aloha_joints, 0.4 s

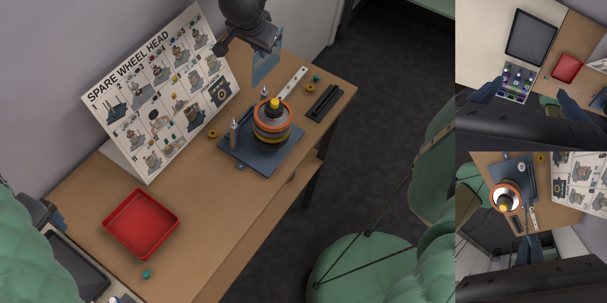R joints 113 24 -109 119 -72 94 8, 586 -27 1171, -7 -38 -92, 99 -16 -1, 3. L joints -30 117 20 101 111 -73 19, 709 595 1184, 0 0 -100, 0 -100 0, 110. Torso joints 776. Camera 297 659 1903, 26 -47 -84, -88 -47 -1
[-0.529, 2.047, 0.345, 1.759, 1.938, -1.276, 0.340, 1.00, 1.972, 0.420, -1.906, 2.073, -1.264, 1.644, 0.138, 0.03, 0.776]

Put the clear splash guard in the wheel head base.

[-0.527, 2.047, 0.345, 1.762, 1.937, -1.275, 0.343, 1.00, 1.884, 0.326, -1.934, 1.948, -1.341, 1.608, 0.114, 0.00, 0.776]
